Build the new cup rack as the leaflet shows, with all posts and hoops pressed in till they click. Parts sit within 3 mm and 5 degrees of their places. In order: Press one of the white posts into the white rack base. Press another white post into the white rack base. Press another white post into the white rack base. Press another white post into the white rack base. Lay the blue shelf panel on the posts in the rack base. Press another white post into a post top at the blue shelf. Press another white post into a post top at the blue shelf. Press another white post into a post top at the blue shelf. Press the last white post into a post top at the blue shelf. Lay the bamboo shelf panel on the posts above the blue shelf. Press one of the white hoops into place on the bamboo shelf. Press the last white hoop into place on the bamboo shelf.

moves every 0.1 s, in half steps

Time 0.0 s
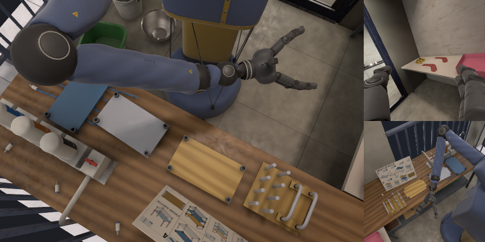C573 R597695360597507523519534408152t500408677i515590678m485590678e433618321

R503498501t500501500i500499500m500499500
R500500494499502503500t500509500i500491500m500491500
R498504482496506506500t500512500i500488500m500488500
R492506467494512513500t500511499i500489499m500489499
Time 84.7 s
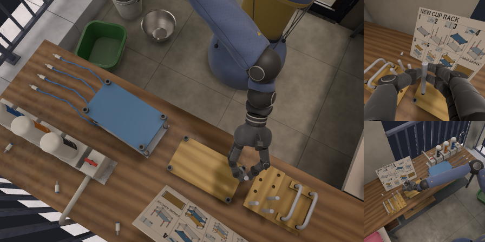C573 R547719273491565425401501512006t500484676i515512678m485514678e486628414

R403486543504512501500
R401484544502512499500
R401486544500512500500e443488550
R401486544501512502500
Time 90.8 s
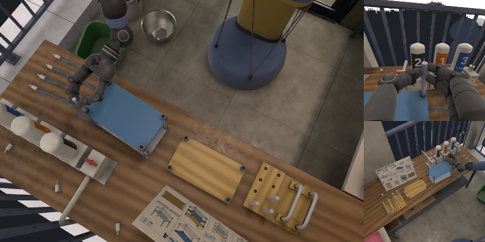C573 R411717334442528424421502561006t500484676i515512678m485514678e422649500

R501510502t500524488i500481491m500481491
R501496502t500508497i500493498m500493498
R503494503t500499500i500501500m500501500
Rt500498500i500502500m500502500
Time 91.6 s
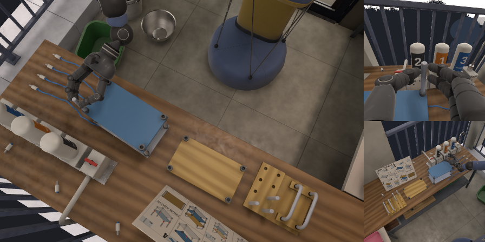C573 R412717336443530424420501561021t500476676i515520678m485520678e422648502

R542490528507498495500t500490500
R557492518512494492500
R580500497521492486500
R598506478528490484500e523460434
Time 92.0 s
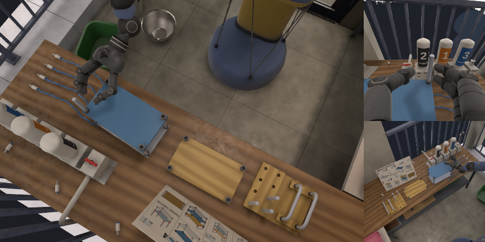C573 R424716339448539424418502557043t500467676i515532678m485532678e423645501

R606508464532490482500e534450411
R603508461532490482500e537456408
R603508457530490483500e539466407
R601510455525490487500e542472409
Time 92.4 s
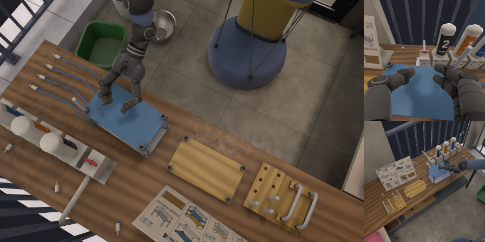C573 R446719330460561431414501551043t500467676i515532678m485532678e430635483

R605514454514488493500e539484418
R602512453506488498500
R601514455502488499500
R601512455500488500500
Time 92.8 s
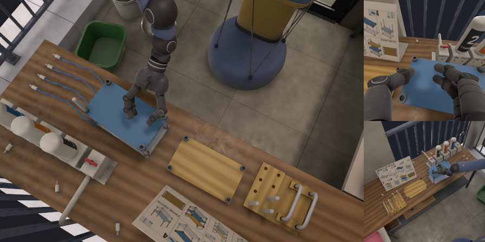C573 R467723320468567433410500543043t500467676i515532678m485532678e438633466

R603512455500488500500e535504432
R601512455500488500500e538504433
R601514455500488500500e538508435
R601514455500488500500e540512435
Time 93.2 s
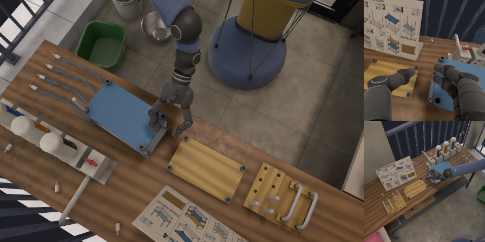C573 R489727309474567430406500535043t500467676i515532678m485532678e447633450

R603514455498488501500e543512436
R601514455498488501500e544514438
R601514455500488500500e546516439
R603512455499488498500e549516440
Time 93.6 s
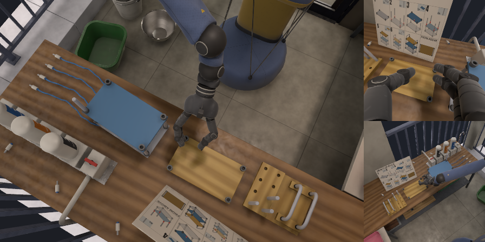C573 R511730299480567428404500527043t500467676i515532678m485532678e458634436

R603514455499488498500
R603514457500488500500
R599514456498488501500
R603512455498488501500
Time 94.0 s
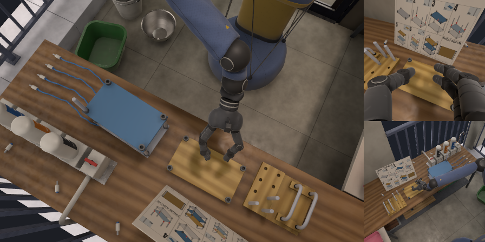C573 R533734288486567427402500518043t500467676i515532678m485532678e470637423

R601512455498488501500
R603514457494488500500
R600516458482488502500e548530457
R600520458471488502500
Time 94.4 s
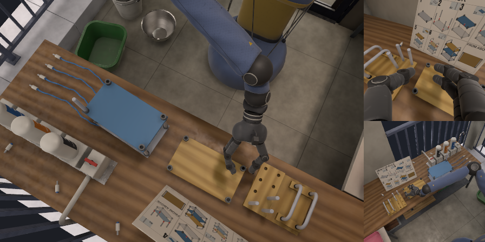C573 R554737278492562422401500510043t500467676i515532678m485532678e483642411

R598524459465486502500
R596530459462488501500
R588538462464488500500
R578544468466488499500
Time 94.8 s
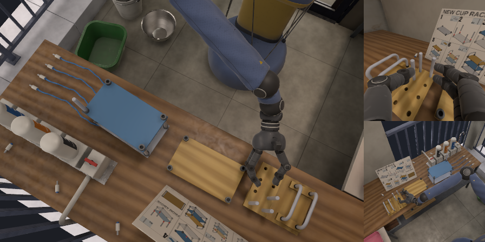C573 R575744268499541409400500501043t500467676i515532678m485532678e493652403

R553542481472490499500
R526534491480494499500
R508520497
hold
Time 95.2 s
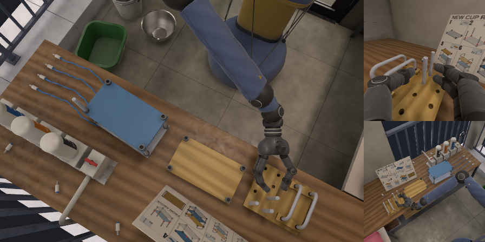C573 R583751265503529404400500497043t500467676i515532678m485532678e500657398

hold
hold
R501498502
hold
R501500502
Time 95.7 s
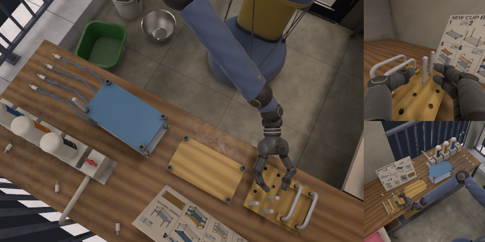C573 R582751265503528404400500497043t500467676i515532678m485532678e499657398

hold
R503500501
hold
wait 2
R502498489t500504500i500495500m500495500
